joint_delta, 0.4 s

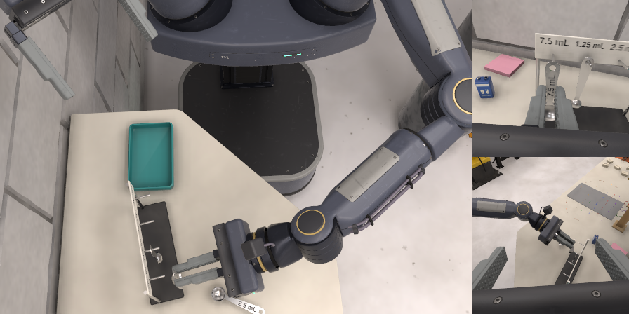R joints 22 -19 12 108 33 56 107, 410 -217 414, 64 51 -58, 67 -73 10, 110. L joints 17 93 70 67 -36 30 113, 615 -165 101, 17 -94 -30, -98 -18 0, 10. Torso joints 543. Camera 724 -87 901, -36 2 -93, 5 100 0

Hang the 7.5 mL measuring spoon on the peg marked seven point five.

L485506499484503498498498
